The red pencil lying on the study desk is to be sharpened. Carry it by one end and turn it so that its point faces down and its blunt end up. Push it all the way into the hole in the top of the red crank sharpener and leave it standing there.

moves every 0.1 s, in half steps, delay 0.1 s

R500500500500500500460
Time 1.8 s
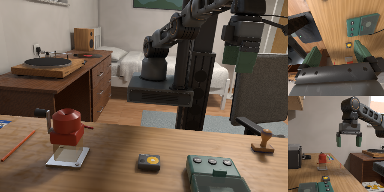C520 R565530384500600500494500400094e543507461

R488504501
R468510501500502500500
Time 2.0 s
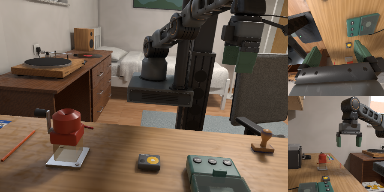C520 R565531384500600500494500400094e543507461

R451514503500504500500
R434522505500506500500
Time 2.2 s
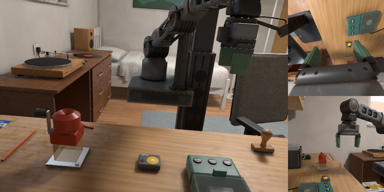C520 R561532384500600500493500400087e541501464

R415530511500506500500
R396534519498508499500
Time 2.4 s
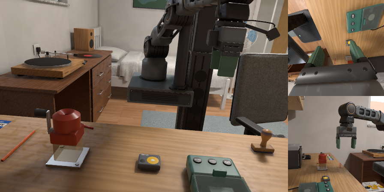C520 R554535385500600501491501400069e538495466

R393536521500508500500
R394538524500508500500
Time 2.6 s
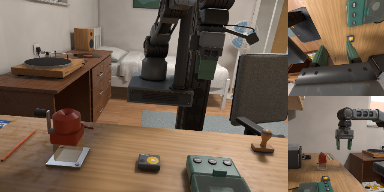C520 R542539386500600500488500401054e532489470

R396538528500508500500
R396538532500508500500
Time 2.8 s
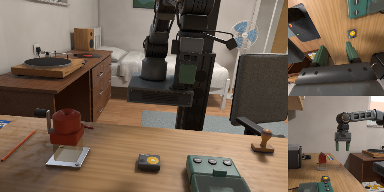C520 R532543389500600500485500401054e527485472

R398540533499508502500
R398542533499508502500
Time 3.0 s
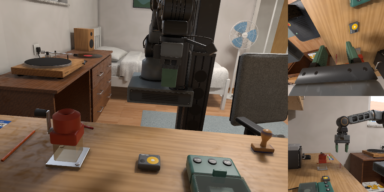C520 R521547392501600500483500402054e523482475

R400542534500508500500
R400542537502508501500
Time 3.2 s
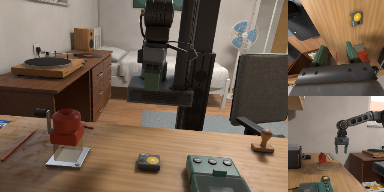C520 R510551396500600500480500402054e519480477

R402544538502508501500
R403546536500508500500
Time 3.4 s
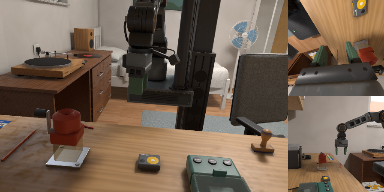C520 R497557400500600500476500403054e513479479

R403548536500508500500
R405552537499508502500
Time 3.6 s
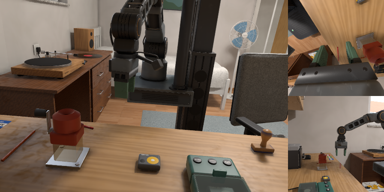C520 R489561403501600500474500403054e510479479

R407554538499508502500
R408558536500508500500
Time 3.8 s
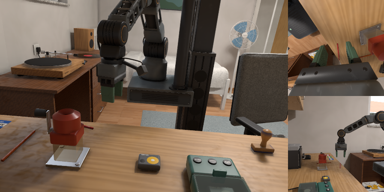C520 R480566407500600500471500404054e506480479

R408560535500508500500
R420558530500506500500
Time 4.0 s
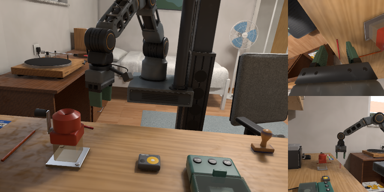C520 R470572410501600500469500405054e501482479

R436550522499506502500
R459534512
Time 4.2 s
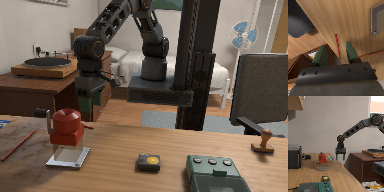C520 R462578413501600500467500406054e496485478

hold
R497502501
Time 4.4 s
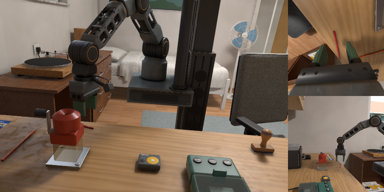C520 R458581414500600499465500406054e494487478

R502500501502500501500
hold
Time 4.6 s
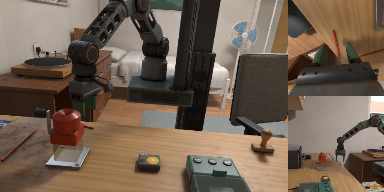C520 R458581414500600499465500406054e493487478

R501500498500500500471
R503512499
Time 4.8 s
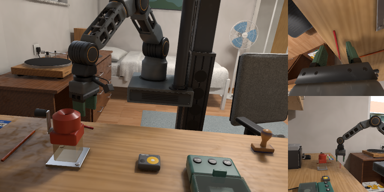C520 R458582414500600500465500406054e493487478

R504532502
R505550503
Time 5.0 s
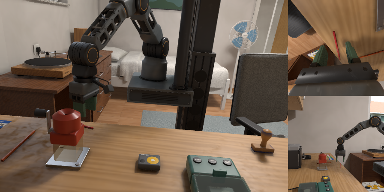C520 R459583414500600500465500406048e493487477

R504558502500502500500
R504554502
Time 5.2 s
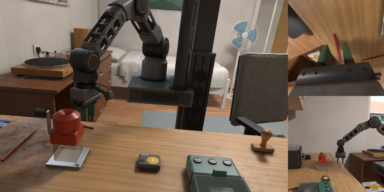C520 R459589414500600500465500406030e493489476

R502540501
R500524500
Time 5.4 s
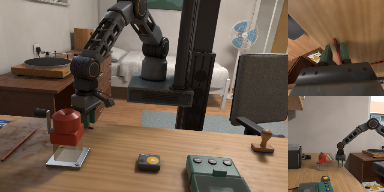C520 R459595415500600500465500406025e492493474

R500514500
R500508500
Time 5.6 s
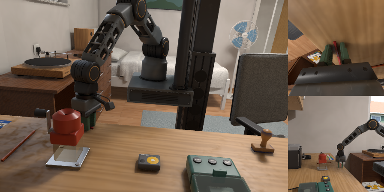C520 R459597415500600500465500406025e491494473

hold
R500502500500500500475
hold
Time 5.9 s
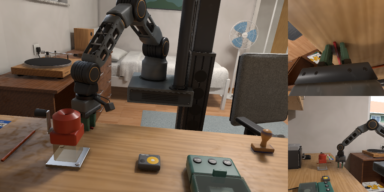C520 R459597415500600500465500406025e491494473

hold
hold
hold
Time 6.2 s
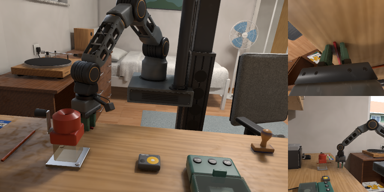C520 R459597415500600500465500406025e491494473

hold
hold
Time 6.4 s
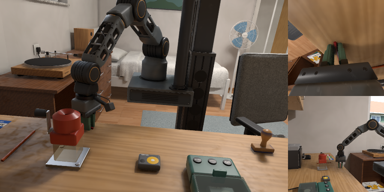C520 R459597415500600500465500406007e491494473

hold
R498500499
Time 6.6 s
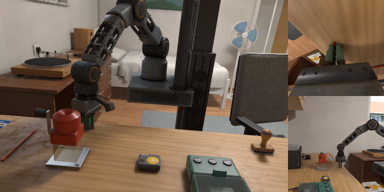C520 R459597415500600500465500406006e491494473

R498488499
R498476499
R500462500
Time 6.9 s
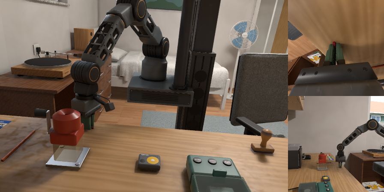C520 R459596415500600500465500406006e491494473

R502460501
R500472500
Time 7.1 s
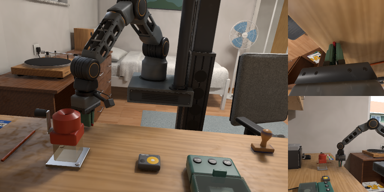C520 R459593415500600500465500406006e492492474

hold
R500500500
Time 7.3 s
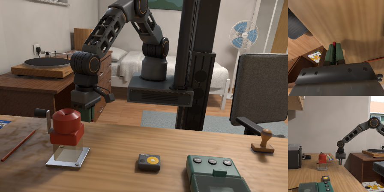C520 R459589415500600500465500406006e493490475

hold
R500494500499500497500
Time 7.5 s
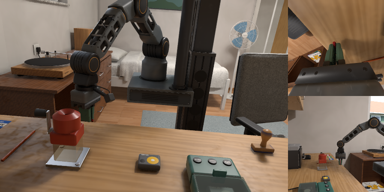C520 R459589415500600500465500406006e493490475

R502478496491504491500
R502458492484506482500
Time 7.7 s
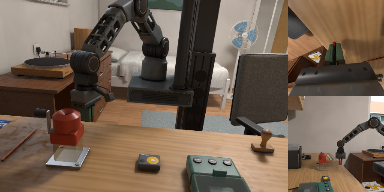C520 R459588414502600499464500407006e492490475

R503442490479508475500
R504434488478510470500
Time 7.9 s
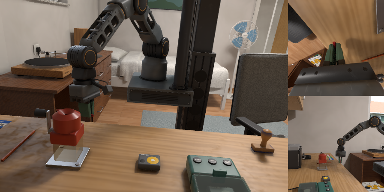C520 R460582413511599491461496408006e491487479

R504430484479510468500
R503428481476510469500
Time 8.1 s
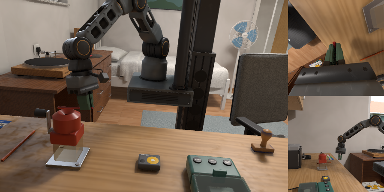C520 R460576412519597484458494410006e491485481

R503430479476510469500
R503430479476510469500
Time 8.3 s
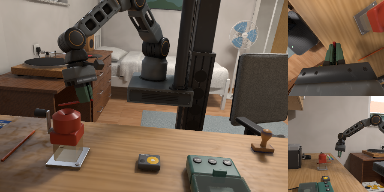C520 R461567410531591473452491413006e489483484

R502432476476510469500
R501430473476510469500
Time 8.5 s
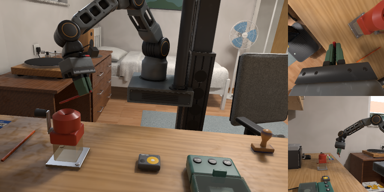C520 R461560407540585465448489415006e488482486

R500430470476510469500
R501432469476510469500
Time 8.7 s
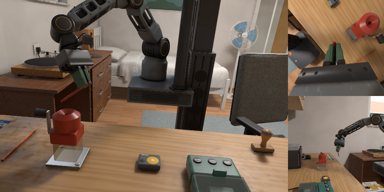C520 R461552404548576456444488418006e487482487

R499434468476510469500
R498434465476510469500
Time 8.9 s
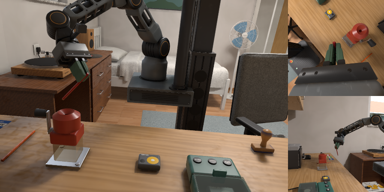C520 R461547401552569450440488421006e486483487

R497436460476510469500
R496438457476510469500
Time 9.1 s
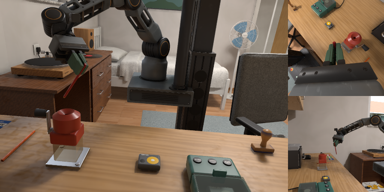C520 R461540397558559443436489424006e485484487

R495440454477510467500
R494444451477510467500
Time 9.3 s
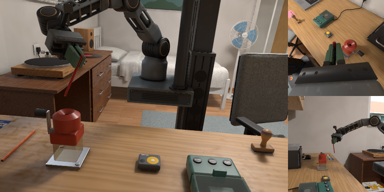C520 R460534393561547437432490427006e484485486

R493448446476512469500
R493456442476512469500
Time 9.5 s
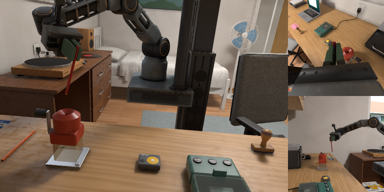C520 R460528388564534431429492430006e482488484

R491468436476512469500
R491482433478510470500
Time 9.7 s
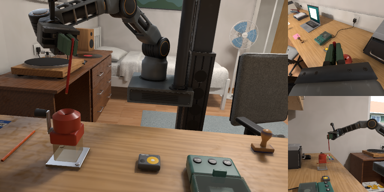C520 R459523381564521426425495434006e481492482

R492496443480510473500
R495506459484508480500
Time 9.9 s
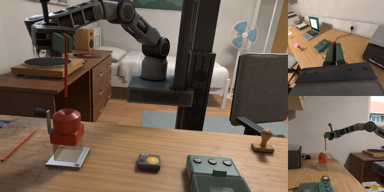C520 R458522375563509423423498436006e479498478

R496508478
R499504493497502496500
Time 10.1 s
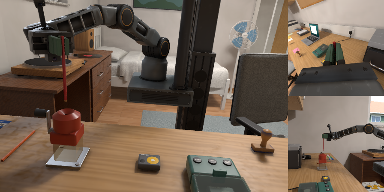C520 R458523371561501421421500439006e479503476

hold
hold
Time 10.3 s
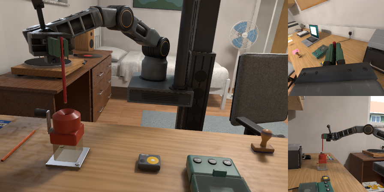C520 R458523371561500421421500439006e478504475

R501518498
R502534496
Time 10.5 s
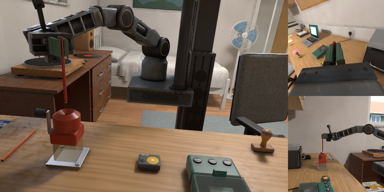C520 R458524371561500421421500439006e479504475

R502540496
R501534498
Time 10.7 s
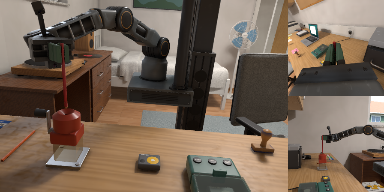C520 R458528370561500421421500439006e478506474

R500530500
R500530500
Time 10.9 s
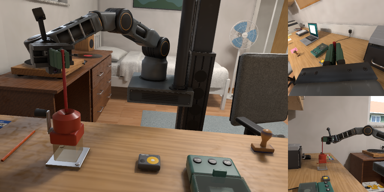C520 R458531370561500421421500439006e478507474

R502530496501500503500
R506530494504500505500
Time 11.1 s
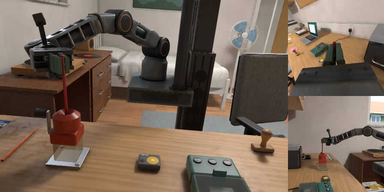C520 R458534370561500421421500439006e478508473

R506526494
R505520496504500502500
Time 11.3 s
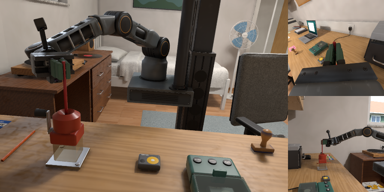C520 R459537369561503421421500439006e478510473

R502514496
R502508496
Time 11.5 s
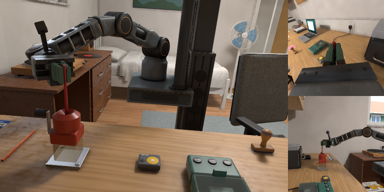C520 R459539369561504421421500439006e478510472

R501506498
hold
hold
